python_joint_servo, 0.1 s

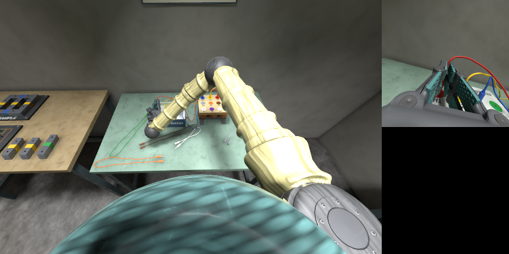R joints 90 8 45 95 5 99 136, 856 5 146, 97 -26 0, -26 -97 0, 6. Torso joints 788. Base. Head -16 53. Camera 122 -21 808, 58 -17 -80, -28 -96 0
arm.servo_j([1.569, 0.147, 0.783, 1.657, 0.082, 1.733, 2.371])
arm.gripper.move(0.006)
torso.move(0.788)
base.move(0.000, 0.000, 0.000)
head.move(-0.279, 0.924)

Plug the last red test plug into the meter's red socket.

arm.servo_j([1.571, 0.150, 0.782, 1.658, 0.081, 1.731, 2.372])
arm.gripper.move(0.018)
head.move(-0.278, 0.924)
